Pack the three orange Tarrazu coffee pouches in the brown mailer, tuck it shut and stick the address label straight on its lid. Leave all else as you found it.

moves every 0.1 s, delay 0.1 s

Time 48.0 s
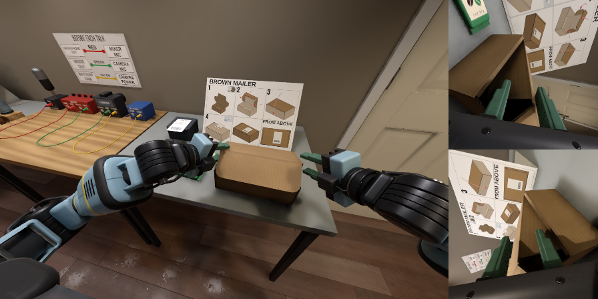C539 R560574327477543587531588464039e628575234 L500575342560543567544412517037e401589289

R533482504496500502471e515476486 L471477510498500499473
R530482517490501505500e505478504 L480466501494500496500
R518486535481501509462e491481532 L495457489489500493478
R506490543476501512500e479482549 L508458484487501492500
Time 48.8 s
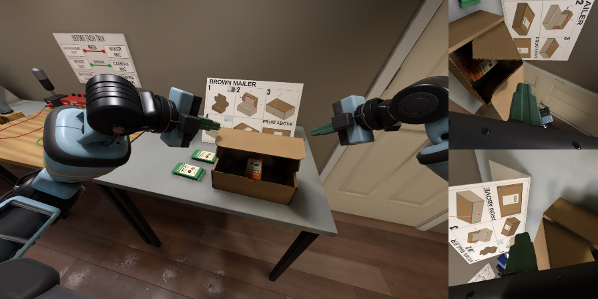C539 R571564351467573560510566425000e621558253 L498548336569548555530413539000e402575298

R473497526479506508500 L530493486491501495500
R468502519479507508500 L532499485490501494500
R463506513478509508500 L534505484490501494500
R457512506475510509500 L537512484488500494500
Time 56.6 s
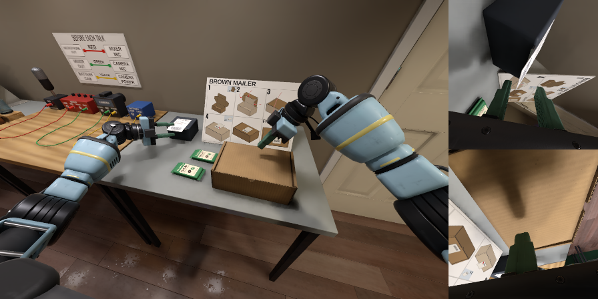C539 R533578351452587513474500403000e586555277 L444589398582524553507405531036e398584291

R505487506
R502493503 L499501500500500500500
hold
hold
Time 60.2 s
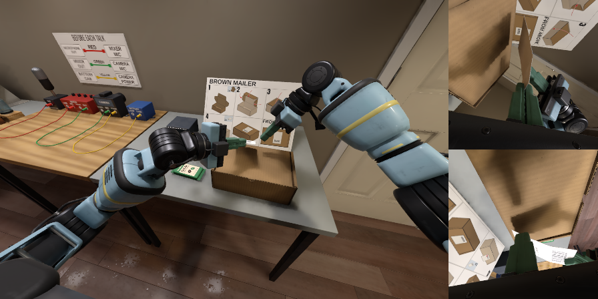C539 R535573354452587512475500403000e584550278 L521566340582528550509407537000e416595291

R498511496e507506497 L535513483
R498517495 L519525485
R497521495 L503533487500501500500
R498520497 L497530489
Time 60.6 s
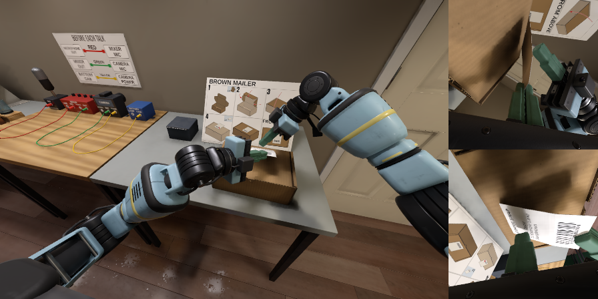C539 R534580352452587512475500403000e586555277 L530576333582528550509407537000e422602287

R499515499 L497521491
R500508499 L499511495
R500503499
hold
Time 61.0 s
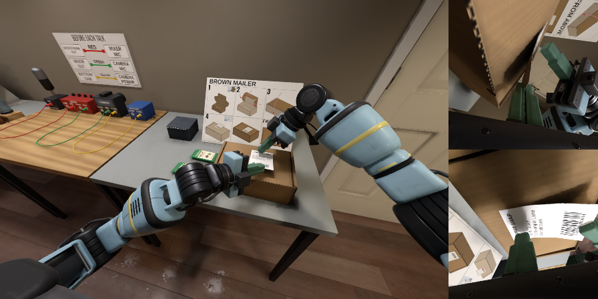C539 R534584351452587512475500403000e587557276 L529582331582528550509407536000e420605283

hold
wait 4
R501505499
R502510497
R502511498 L501500500
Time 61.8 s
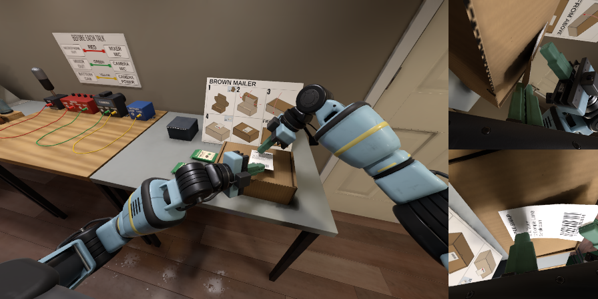C539 R534586351452587512475500403000e588559275 L529582331582528550509407536000e420605283

R501509500 L501499500
R500507500
L500500500500500500515
L500500499
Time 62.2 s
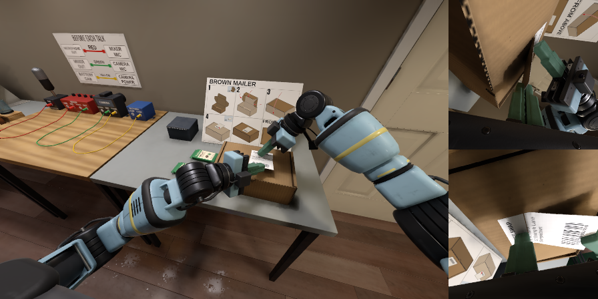C539 R534587351451586513475500403000e588560275 L530581331582528550509407536000e421605284

hold
hold
L499499498
L497496491
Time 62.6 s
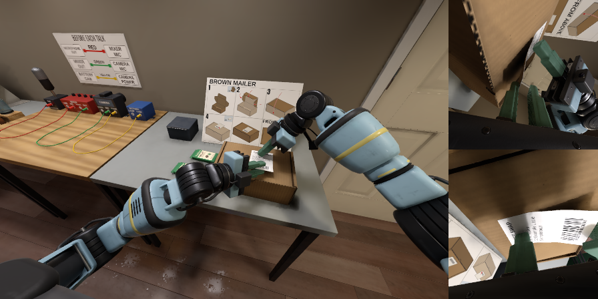C539 R534587351451586513475500403000e588560275 L530581331582528550509407536015e421605283

L493492482500500501500
L481486480499500503500
L468481484498500506513
R500501499 L459480494496500509500
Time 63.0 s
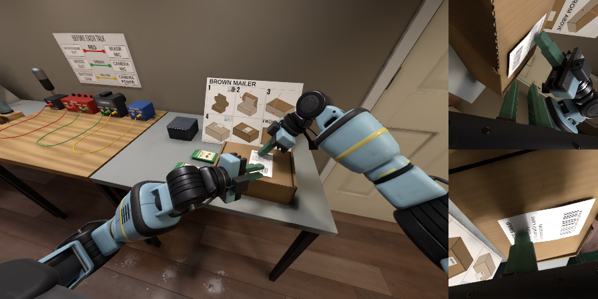C539 R534587351451586513475500403000e588560275 L523576323581531549512408537017e415603284

R499496497 L455481502494501511522
R497492491 L453480506493502511500
R496491484 L451480506493502511522
R496499481 L451479506497500511500
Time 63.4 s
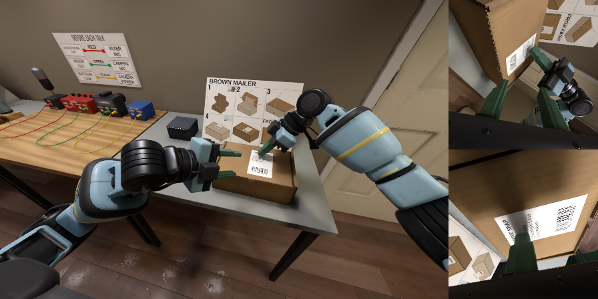C539 R533585347452587513475500403000e591560274 L503567323576547545526414545053e400588289

R496506483 L452480507501498510506
R497511489 L459482507503498508500
R499512495 L468485506504498505500
R500508499 L482492503503498503500
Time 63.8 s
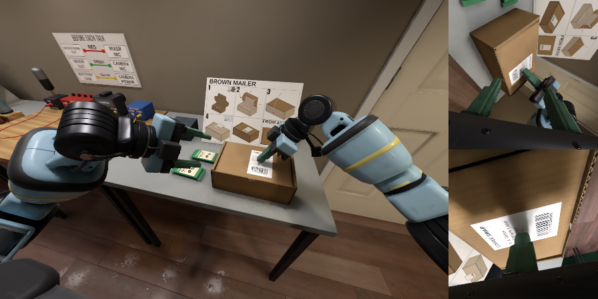C539 R532588341452587513475500403000e594564272 L484559325568556547536418544066e387577287

L494498501
hold
R500505499e501498500
R500501498
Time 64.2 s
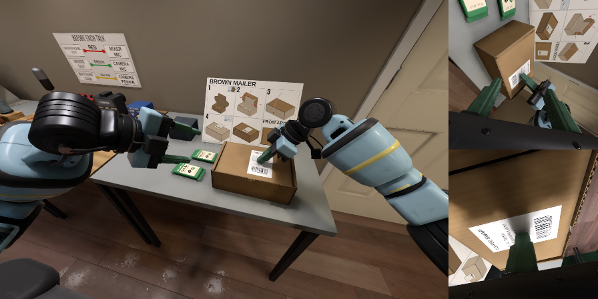C539 R532588342451586513475501403000e595564272 L481558326567556549537418543066e386576287

R499495496
R497492491
R496491485
R496499482
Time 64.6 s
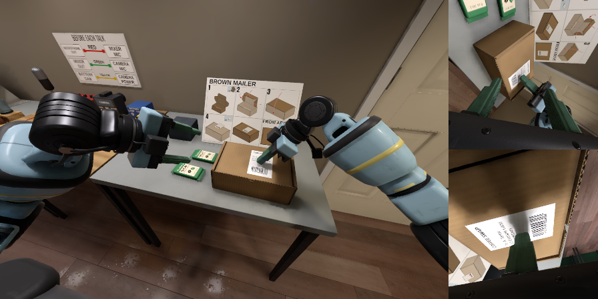C539 R531586338452587513475500403000e597564271 L481558326567556549537418543066e386576287

R496506483
R497511489
R499512496
R500508499
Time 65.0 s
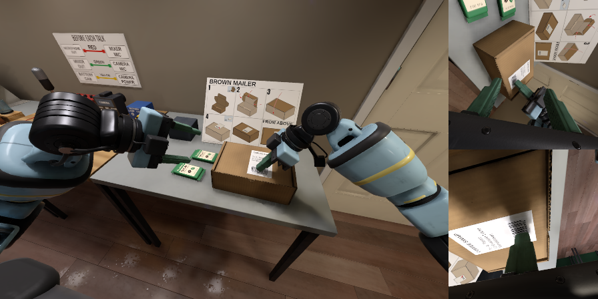C539 R530588333452587513475500403000e599566269 L481558326567556549537418543066e386576287

R500506500
hold
hold
R500492500
R501477499500500499510
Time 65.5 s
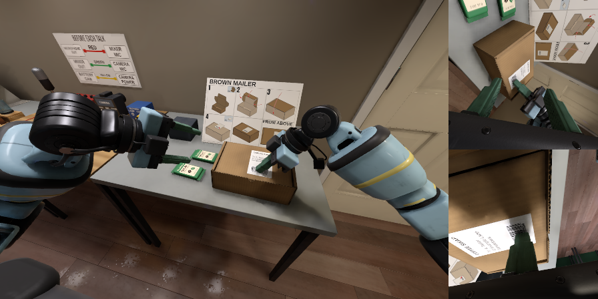C539 R530588332451586513475500403000e599567268 L481558326567556549537418543066e386576287

R509465494504499499500
R519465486507497497525
R530472479511495495500e531487482
R537480474514493494522
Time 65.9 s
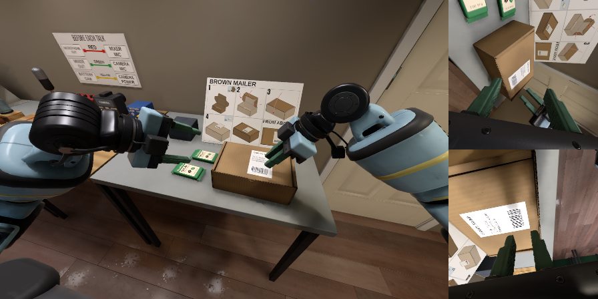C539 R537573327455587520479512403029e607560265 L481558326567556549537418543066e386576287

R540484472515492494500
R540485471516492493522
R540485472516493493500
R539485472514493492506
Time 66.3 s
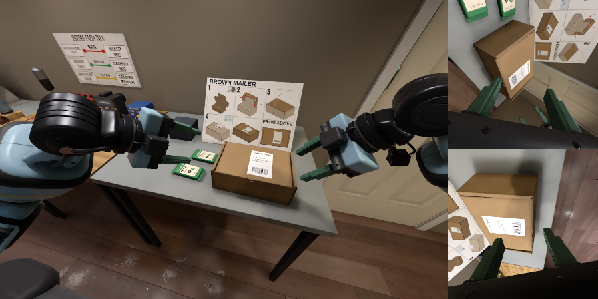C539 R555566314461584537492537407065e624559249 L481558326567556549537418543066e386576287

R534487476512494493500
R527490481510495495500
R515495490505498497500
hold
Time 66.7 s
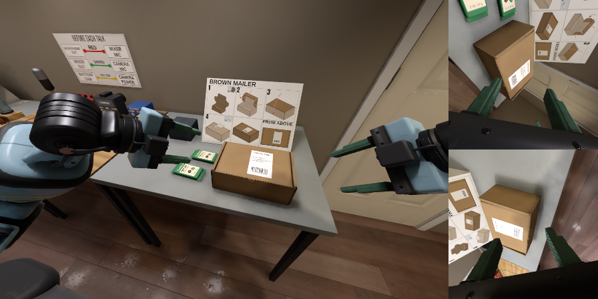C539 R566562306465581546502550414067e632558236 L481558326567556549537418543066e385576287

L500500501
hold
hold
hold
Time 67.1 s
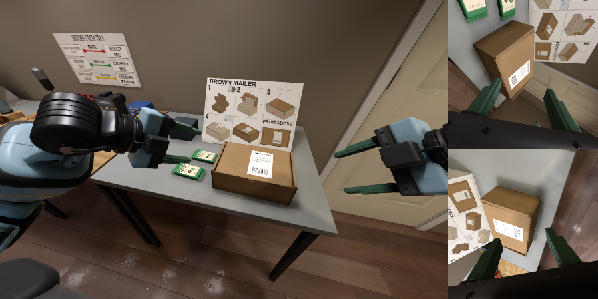C539 R566562306465582546502550413067e632558236 L481558326567556549537418543066e386576287

hold
hold
hold
hold
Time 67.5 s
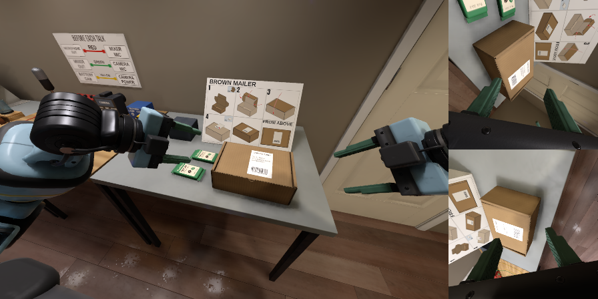C539 R566562306465582546502550413067e632558237 L481558326567556549537418543066e386576287

hold
hold
hold
hold
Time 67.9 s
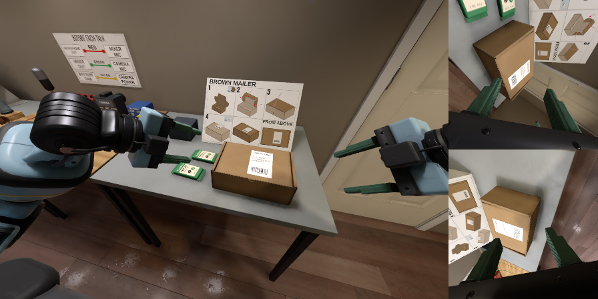C539 R566562306465582546502550413067e632558237 L481558326567556549537418543066e386576287

done
